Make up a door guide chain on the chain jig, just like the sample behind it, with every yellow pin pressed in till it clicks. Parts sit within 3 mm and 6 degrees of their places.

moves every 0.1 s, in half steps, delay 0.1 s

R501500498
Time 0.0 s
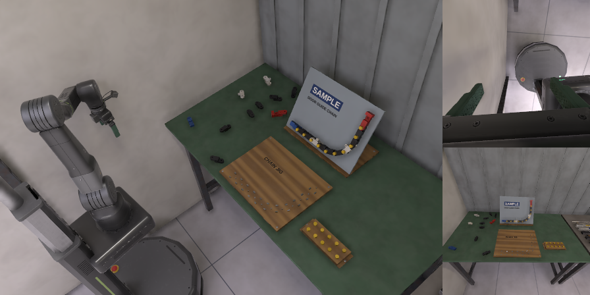C549 R333794546500600500570500429110e334688466

B503500499
B512498497
B524496493
B535495490
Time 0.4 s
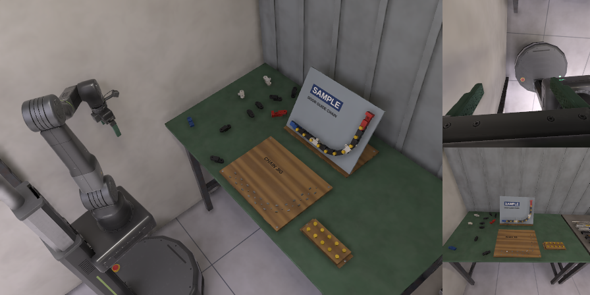C549 R336794547501600500570500428110e336688468

B545493487
B553492485
B560491483
B564490482
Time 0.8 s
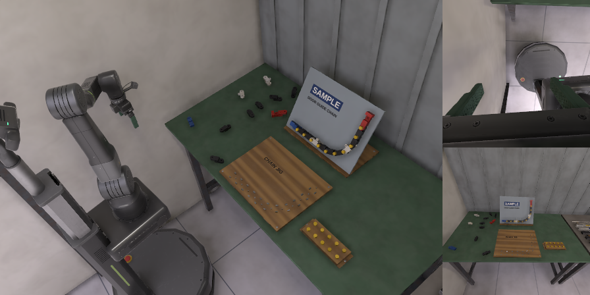C549 R356794559500600500567500426110e351688478

B566489482
B566489482
B563490482
B558491483
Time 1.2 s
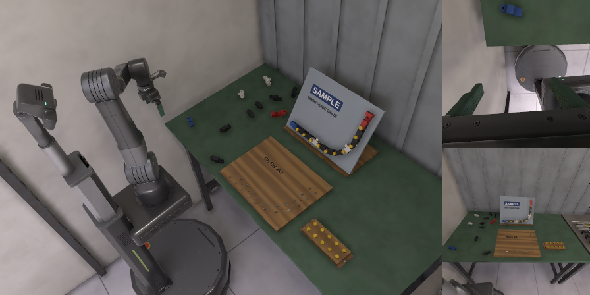C549 R389794575500600500562500422110e381688496

R498498499 B551492485
B543494488
B532495491
B521497494
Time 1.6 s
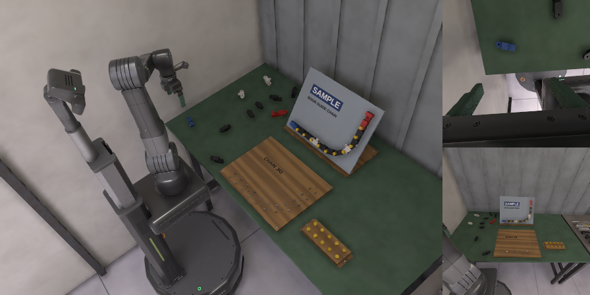C549 R408794583500600500560500420110e395688503

B509499497
hold
hold
hold
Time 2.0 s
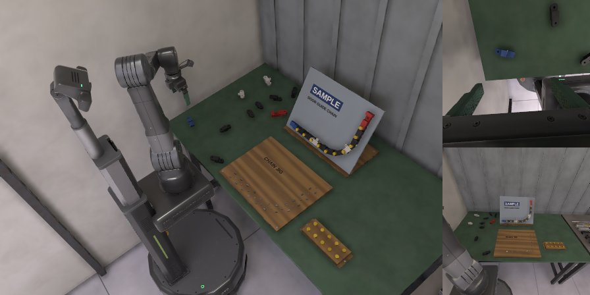C549 R411794584500600500559500419110e400688505

hold
R502506501500492500460
R500516503500482500460
R501532508500466500460
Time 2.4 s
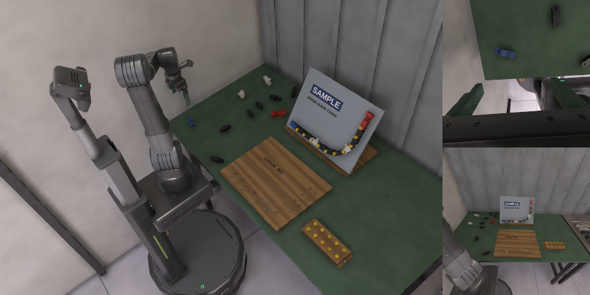C549 R411796585500600500564500423110e400688507

R500546513500450500500
R500564518500438500460
R499578523500428500468
R499590526500424500500
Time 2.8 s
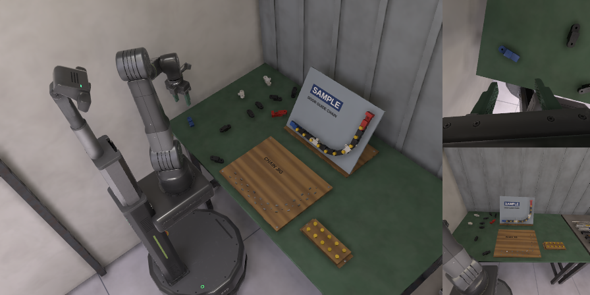C549 R411806588500600500587500451049e400689515

R498594527502424501500
R500592524502426501500
R500584521502430501500
R500568516501440498500
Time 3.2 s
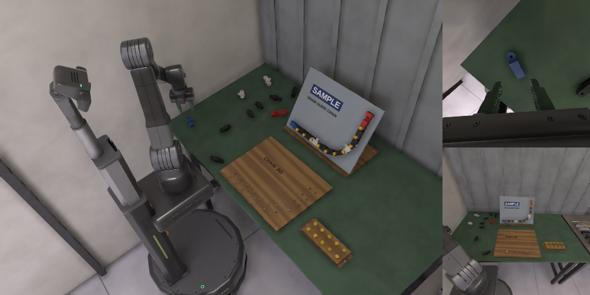C549 R411828594500600499599501511046e398695541

R499554510501454498500
R500536503502474501500
R502520501502488501500
R501508498
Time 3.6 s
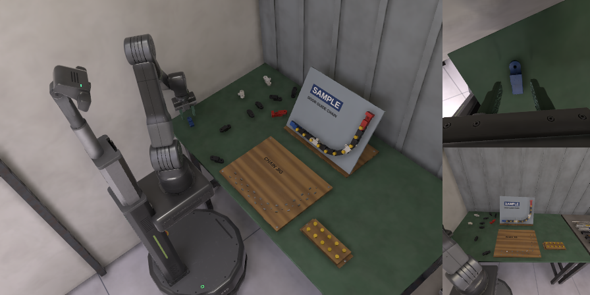C549 R411837596500600500595500533046e397699549

hold
hold
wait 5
R501514496
R501530496500500500484
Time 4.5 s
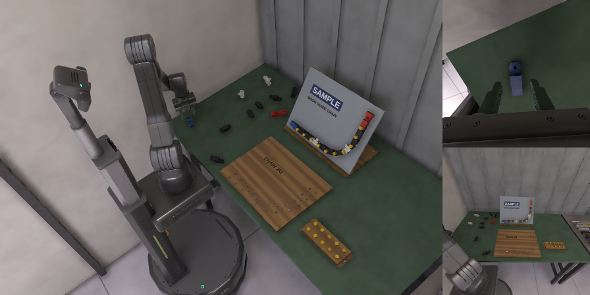C549 R410838596500600500594500534046e397700551

R501534498
R500526500
R501514498
hold
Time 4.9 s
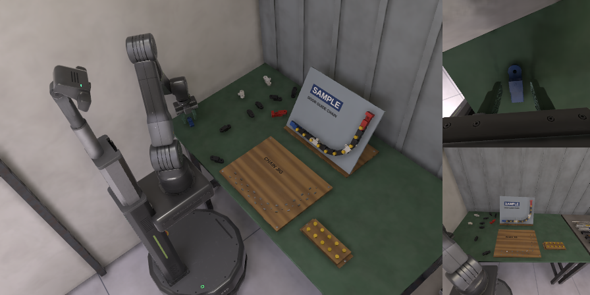C549 R411844596500600500594500534046e397702556

hold
R500500497500500500482
hold
hold
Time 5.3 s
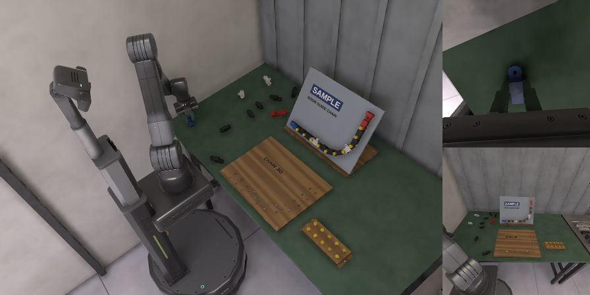C549 R411844596500600500594500534021e397703557

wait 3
R501488498
R501474498
R503452497500504500500
R506440490500510500500
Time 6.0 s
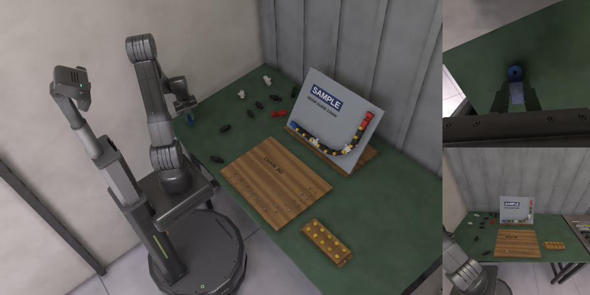C549 R411839596500600500595500533021e397700552

R515446479500524500500
R527464465500540500500
R541482449500558500500
R553494432500570500500
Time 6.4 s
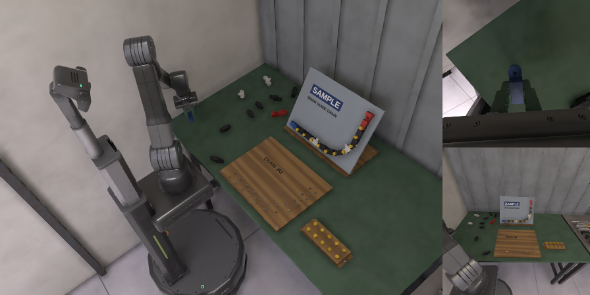C549 R416831589500600500600500505021e400695540

R561500420500578500500
R564500413498580499500
R564498410498578499500
R562498406498578499500
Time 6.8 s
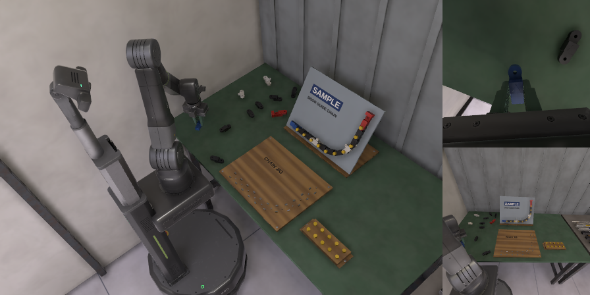C549 R428831574500600500590500456021e405693534

R561500405498580499500
R559500403498580499500
R556500403498578499500
R555500402498578499500
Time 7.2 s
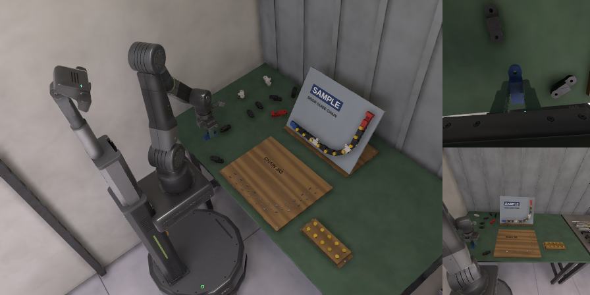C549 R441831554499600500550501413021e409691525

R553500401498578499500
R549500400498578499500
R548500398498580499500
R548500398498580499500
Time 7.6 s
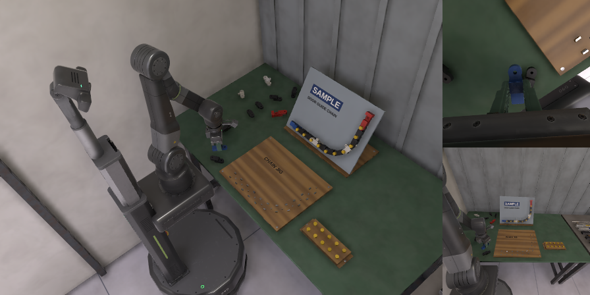C549 R453831530499600501486501401021e414690515

R545498402498578499500
R539500405497578497500
R531500418496572499500
R525504434497562500500
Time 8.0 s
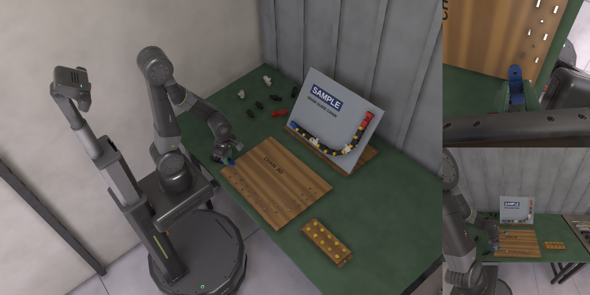C549 R460831512500600501440501420021e418690511

R518514455498544499500
R512524474498526499500
R506524490497512500500
R501518498
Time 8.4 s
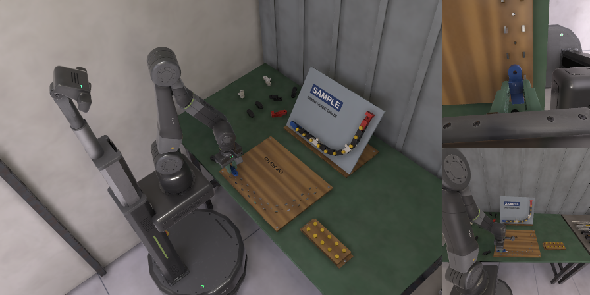C549 R464835504500600500419500441021e425691510

R499510502
hold
hold
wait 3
R499500502
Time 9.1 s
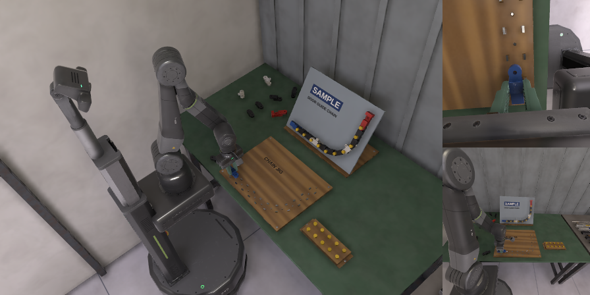C549 R464836504500600500419500441021e429692511

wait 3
R494510500
R492518501
R494520500
R497516500
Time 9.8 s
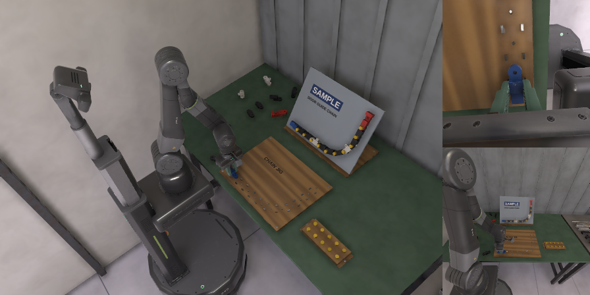C549 R463839504500600499419499441021e432693512

R500512500
R500508500501500498513
hold
hold
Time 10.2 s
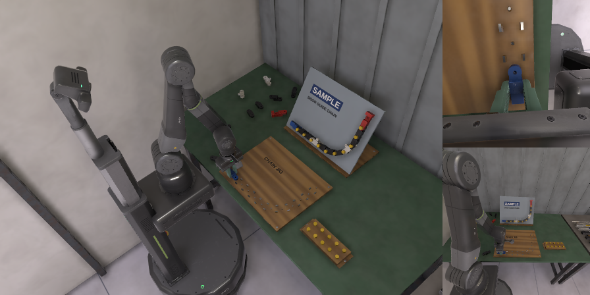C549 R463841504500600500419500441021e436695513

hold
hold
hold
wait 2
R499490502
